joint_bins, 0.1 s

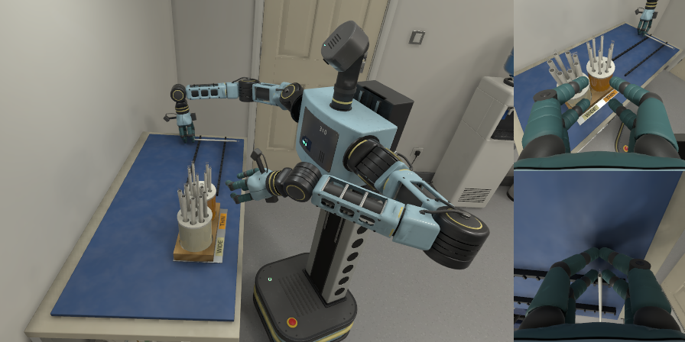R joints 43 73 -42 64 84 -95 96, 416 -560 32, -12 14 -98, -34 -93 -9, 0, tips 18 -7 131, 19 7 131, -19 11 131, -19 -9 132. L joints 132 80 -122 135 -65 34 -107, 423 106 263, 38 -76 -53, -89 -45 0, 27, tips 19 21 131, 19 -22 131, -19 -22 131, -19 22 131. Torso joints 683. Base. Camera 668 727 795, -35 -73 -58, -92 39 7

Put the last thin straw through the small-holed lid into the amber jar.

128 128 128 128 128 128 128 0 128 128 128 128 128 128 128 128 128 128 128 128 128 128 128 128 128 128 128 61 128 128 128 128 128 128 128 128 128 128 128 128 128 128 128 128
